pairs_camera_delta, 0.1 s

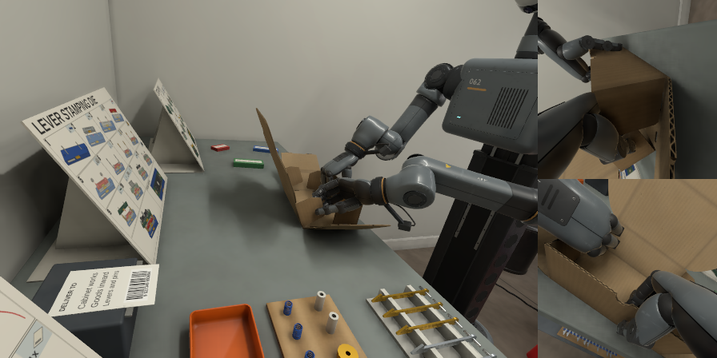R 199 53 837, 0 95 31, -98 6 -19, 0, tips 16 33 123, 23 47 123, 6 47 121, -12 46 121. L 128 77 696, -90 44 4, 15 39 -91, 0, tips 14 -39 123, 24 -53 124, 6 -52 124, -13 -52 121. Base. Camera 369, 11 -92 -38

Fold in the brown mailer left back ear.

R: position x=-3 y=+15 z=+8 rotation rx=+0.5 ry=+0.7 rz=-0.6 thumb thumb_x=+4 thumb_y=+32 thumb_z=-14 index index_x=-1 index_y=-13 index_z=-7 middle middle_x=+0 middle_y=-5 middle_z=-2 ring ring_x=+0 ring_y=-3 ring_z=-1 | L: position x=+0 y=+17 z=+8 rotation rx=+0.5 ry=+0.6 rz=-1.3 thumb thumb_x=+9 thumb_y=-32 thumb_z=-16 index index_x=-1 index_y=+14 index_z=-7 middle middle_x=+0 middle_y=+8 middle_z=-4 ring ring_x=+1 ring_y=+8 ring_z=-4 | base forward=+0 left=+0 turn_left=+0.0
